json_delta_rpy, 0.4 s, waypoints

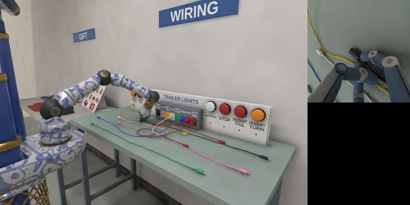R 604 -114 15, 17 65 -74, -18 -72 -67, 16, tips 0 26 111, 13 5 145, -8 4 145. Base. Camera -343 -999 426, 76 61 -22, 62 -78 -1

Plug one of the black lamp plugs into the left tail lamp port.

{"arm": {"position": {"x": 0.4, "y": 0.9, "z": -1.8}, "rotation": {"roll": -0.1, "pitch": 0.1, "yaw": -0.2}, "grip": 0.07, "thumb": {"thumb_x": 0.0, "thumb_y": -0.4, "thumb_z": -0.8}, "index": {"index_x": -15.0, "index_y": -3.1, "index_z": -6.8}, "middle": {"middle_x": 15.7, "middle_y": -4.4, "middle_z": -9.9}}, "base": {"forward": 0.1, "left": 0.2, "turn_left": 0.0}}
